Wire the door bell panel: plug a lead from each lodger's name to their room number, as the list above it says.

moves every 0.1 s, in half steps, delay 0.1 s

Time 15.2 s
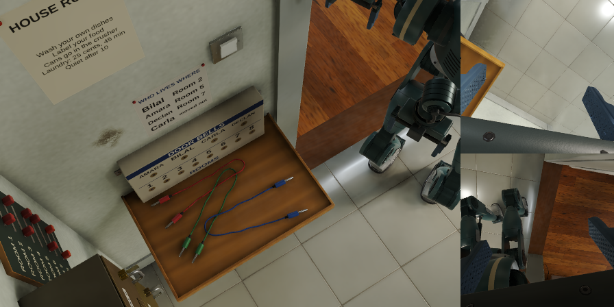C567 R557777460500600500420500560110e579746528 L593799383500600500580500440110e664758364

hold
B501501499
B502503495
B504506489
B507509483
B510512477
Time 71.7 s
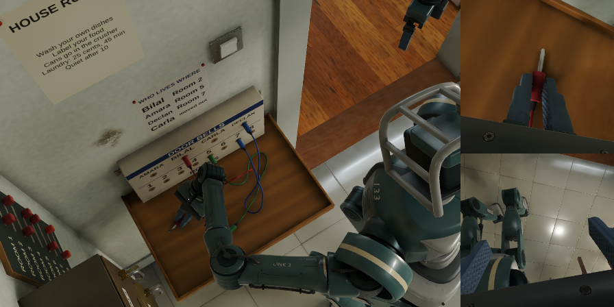C567 R596777448500600500557500582110e665746428 L437880358449577462434493575013e480812310

L499468504500516498500
L497454506500532500500
L497452508498544500500
L496456512498552498500
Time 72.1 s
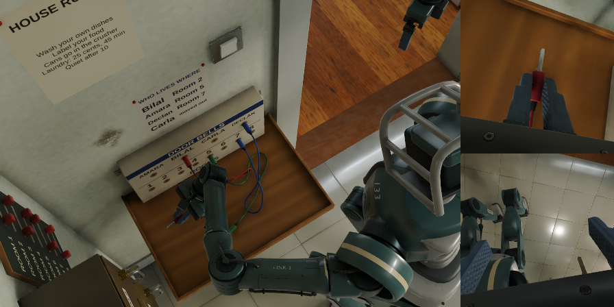C567 R596777448500600500557500582110e665746428 L437872359443578473451494587013e479805303

L498466512498556498500
L498476512498556500500
L500484514498556500500
L500490516498556500500
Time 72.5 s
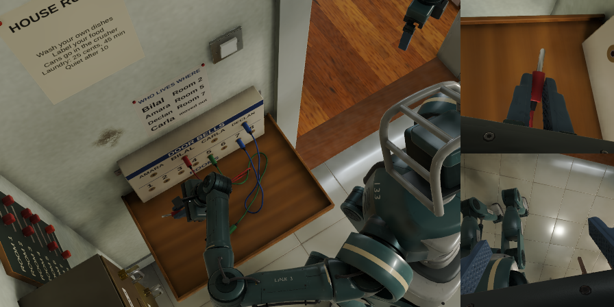C567 R596777448500600500557500582110e665746428 L436866362437578494485495599013e479802295

L502492514498558500500e509486455
L502494514498558500500
L503496517498556500500
L501498516498556500500
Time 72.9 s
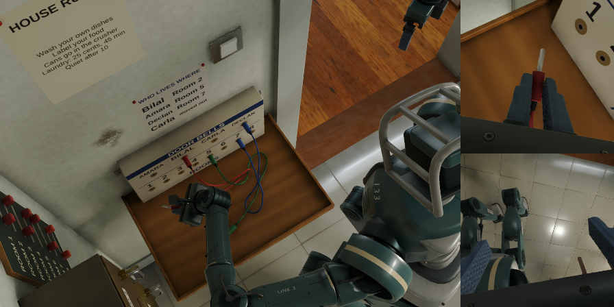C567 R596777448500600500557500582110e665746428 L436865365440578519527497596013e481800285

L501500516498556500500
L501500520498558502500
L501500522498558502500e504494490
L498502524498556502500e500492500
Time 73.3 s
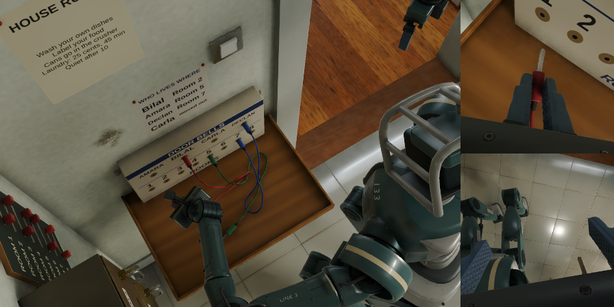C567 R596777448500600500557500582110e665746428 L437865369452578541564499577013e483800278

L496504526500550500500e499490506
L497506522500538500500e496498514
L496502516500526502500
hold
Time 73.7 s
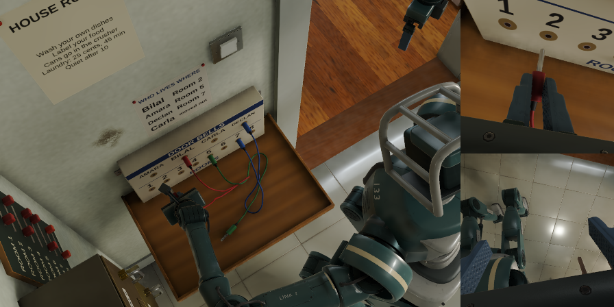C567 R596777448500600500557500582110e665746428 L436865374467578554585500553013e483798279

hold
hold
L497500506
L494500511
L492500513
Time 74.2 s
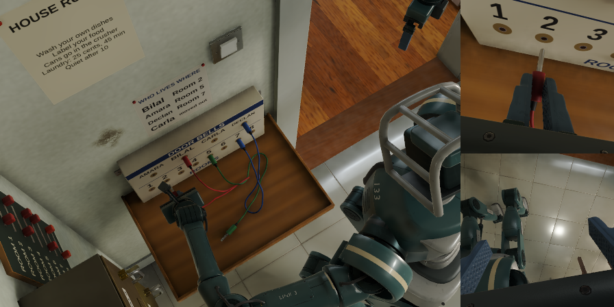C567 R596777448500600500557500582110e665746428 L435865375468577555587500550013e482799281

L492500511
L492500513
L492500515
L491500517
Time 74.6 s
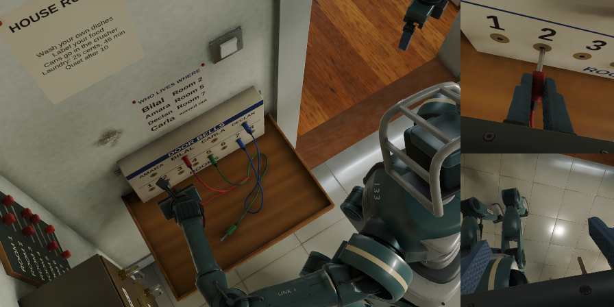C567 R596777448500600500557500582110e665746428 L434865378468577555587500550013e482799283

L491500519
L486500524
L483498530
L481498533
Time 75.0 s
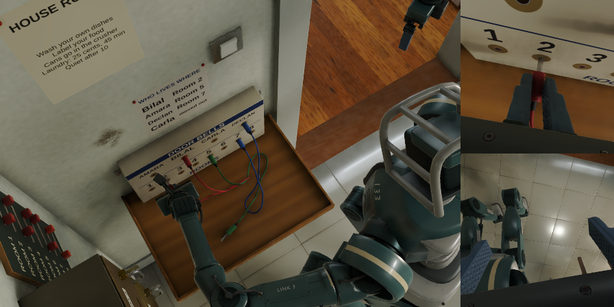C567 R596777447500600500557500582110e665746428 L432865380469578554587500550013e481799287

L480498535
L478500537
L483500530
L486498526
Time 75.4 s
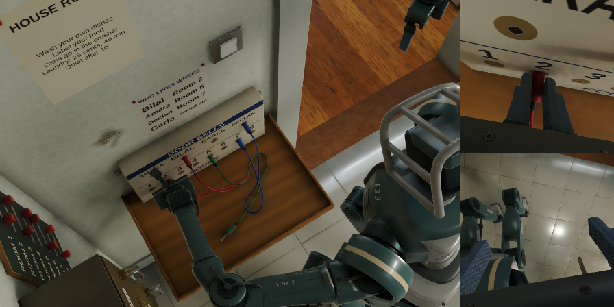C567 R597777447500600501557500582110e665746428 L430865384469579553587500550013e480800292

hold
hold
L491498517
L497498508
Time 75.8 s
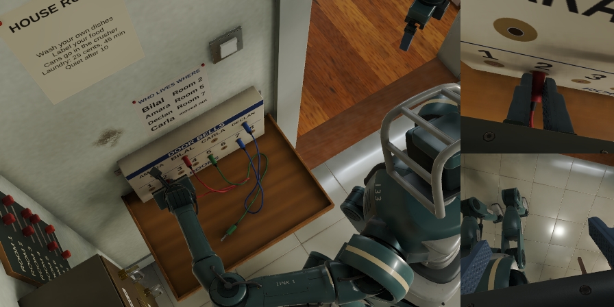C567 R597777447500600501557499582110e665746428 L430865384469579553586500550013e480800292

L502498502
L502498498
hold
hold
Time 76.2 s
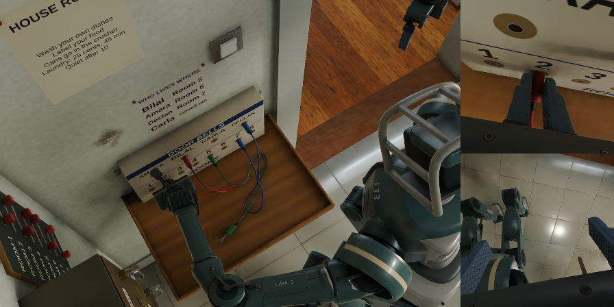C567 R596777448500600500557500582110e665746428 L430865384468578554586500550013e480800290

L502498500502502500519
L502498502
hold
hold
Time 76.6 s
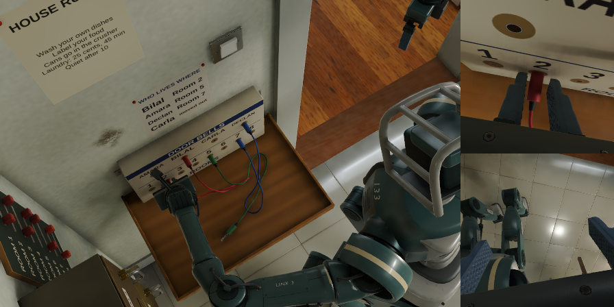C567 R596777448500600500557500582110e665746428 L430865384469578555587500550032e480800290

hold
hold
hold
L506492489500494502500
L514484476500484502500
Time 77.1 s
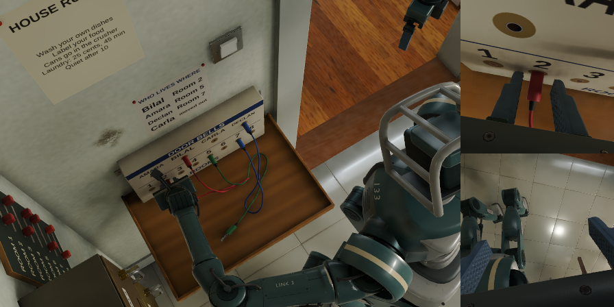C567 R596777448500600500557500582110e665746428 L431865383468578554586500551032e480799289

L529476460500470500500
L542476450502458500500e513474453
L552476453502450502500
L555482462502446502500
